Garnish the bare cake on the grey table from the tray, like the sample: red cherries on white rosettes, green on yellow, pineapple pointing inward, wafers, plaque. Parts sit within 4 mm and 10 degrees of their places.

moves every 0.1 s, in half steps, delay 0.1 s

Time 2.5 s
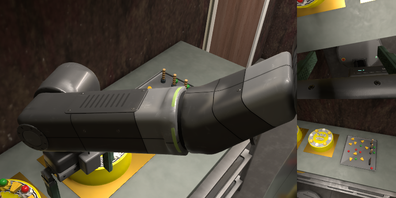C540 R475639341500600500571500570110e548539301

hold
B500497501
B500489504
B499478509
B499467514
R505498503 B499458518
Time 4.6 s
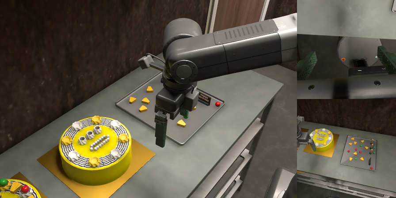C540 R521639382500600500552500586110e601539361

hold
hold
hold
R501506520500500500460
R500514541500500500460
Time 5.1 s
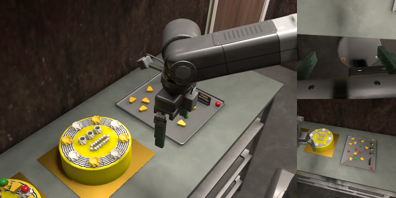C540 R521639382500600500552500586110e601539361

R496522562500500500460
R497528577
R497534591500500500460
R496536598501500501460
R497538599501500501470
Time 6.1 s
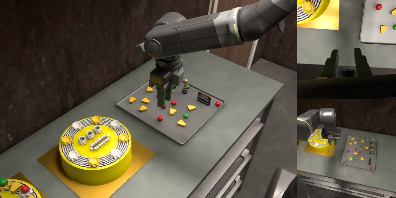C540 R518659432500600499552501586027e576548381

R497540596
R497542593
R498540581
R498536564
R498528542
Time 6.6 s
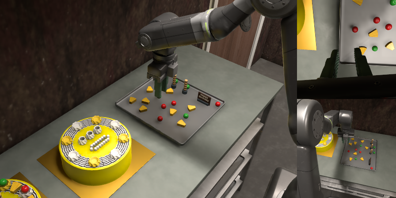C540 R518669453500600499552501586027e567556395

R499522524
R500510508
hold
hold
R501498499
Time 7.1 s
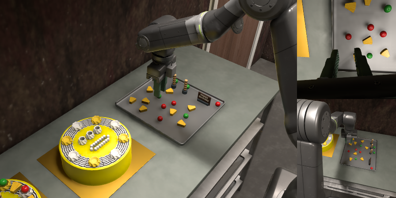C540 R517673458500600500552500586027e564559400

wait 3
R501498496
hold
hold
R501498499
hold
R501506499
R503522500
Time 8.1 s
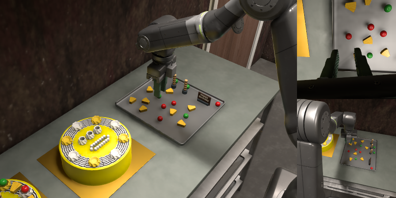C540 R517673458500600500552500586027e564559400

R506542500
R506558500
R508570500
R508578500
R507574501
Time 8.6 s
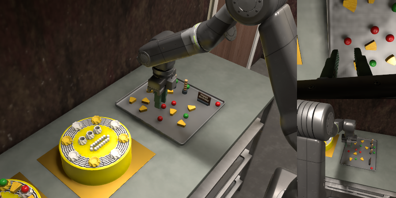C540 R519690458500600500552500586027e558566405

R506566500
R504550498
R501534499
R501520499500500500490
R501510499
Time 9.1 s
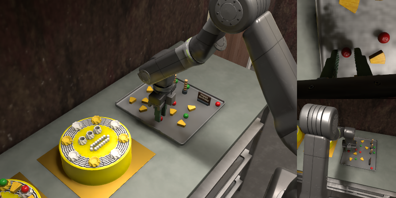C540 R519703459500600500552500586027e553573410

R501504499
hold
hold
R500498500
hold
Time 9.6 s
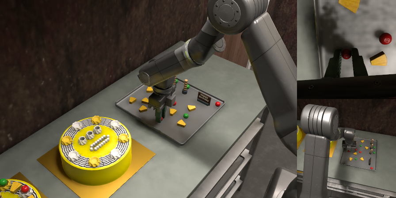C540 R519704459500600500552500586018e553573410

hold
hold
R501484499
R498468496
R487454485
R471446470
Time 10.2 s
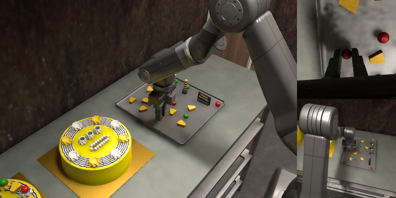C540 R519699458500600500552500586018e554570408

R453442453
R440444444
R433448437
R430452434
R432458433500498500500
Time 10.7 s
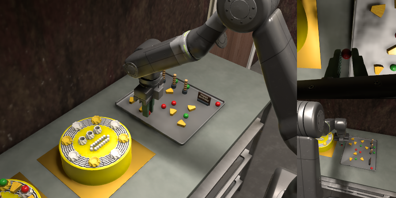C540 R506686446500600500552500586018e554565397

R430460434
R429462433
R429466433
R427468431
R427470431
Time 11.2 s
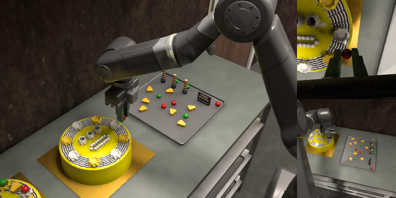C540 R486675428500600500551500586018e549564385

R429474430
R427476431
R426482430
R427488431
R436498440
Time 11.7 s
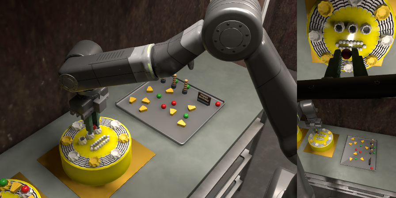C540 R463669407500600500551500586018e539570374

R449506452
R469514468499498501500
R485518483
R494512495
hold
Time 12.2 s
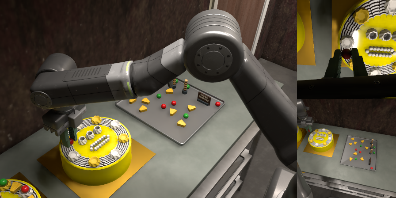C540 R453672397500600500550500586018e533575371

hold
hold
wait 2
R504498501
hold
R503496503
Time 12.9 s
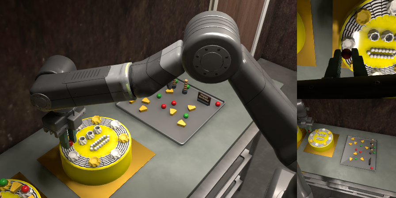C540 R453672398500600500550500586018e533575371

hold
R503498500
R503502500
R507512501
R509526503
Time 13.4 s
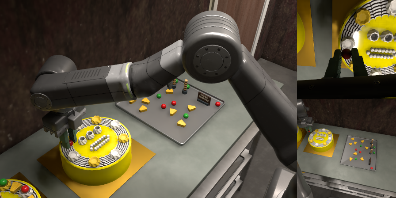C540 R453672398500600500550500586018e533575371

R506538503
R504542501
R503532500
R503518500
R503510500
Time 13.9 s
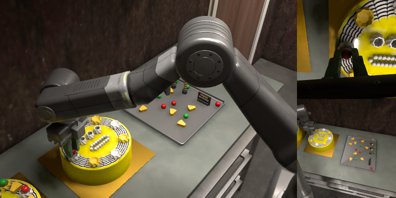C540 R454682398500600500550500586018e531578371

R503506500500500500507
hold
hold
hold
hold
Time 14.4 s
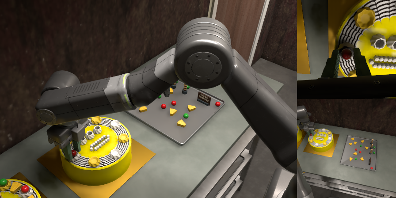C540 R454683398500600500550500586025e530579371

hold
R501484501
R506470505
R522468523
R541474544500500500503
R557482562
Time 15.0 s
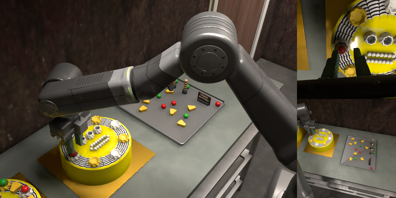C540 R458678403500600500550500586025e534575374

R566490573
R570496577
R573500577
R573502577
R570506577
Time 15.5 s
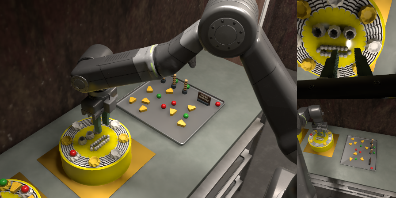C540 R475677421500600499550500586028e542569382

R570508577
R570510577
R569510576
R569512576
R569514576
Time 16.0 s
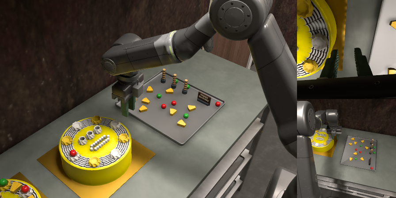C540 R493680442500600499550501586028e549566393

R570516574
R570520574
R567524574
R567528572
R564532569
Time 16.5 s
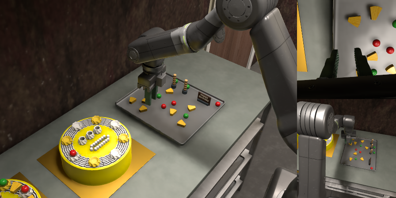C540 R512686463500600499550501586028e556568405

R554536559
R541538544
R525532526
R513524512
R506512503
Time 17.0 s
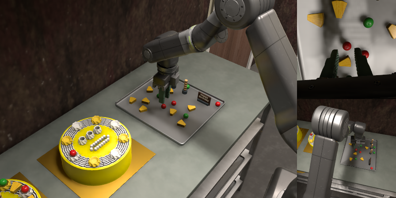C540 R523696476500600499550500586028e558574417

R501504499
hold
hold
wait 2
R498498496
hold
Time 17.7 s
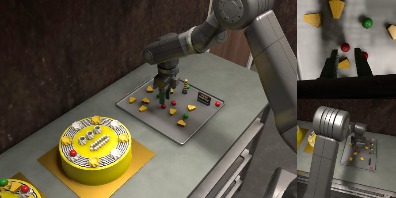C540 R523696476500600500550500586028e558575418

hold
hold
R501514496
R501528496
R500530497
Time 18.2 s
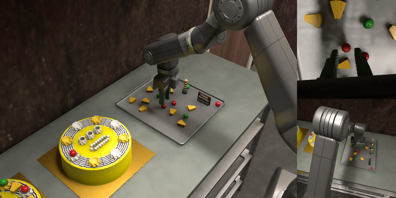C540 R523698476500600500550500586028e557575418

R501524499501500501490
R501514499
R501506499
hold
hold
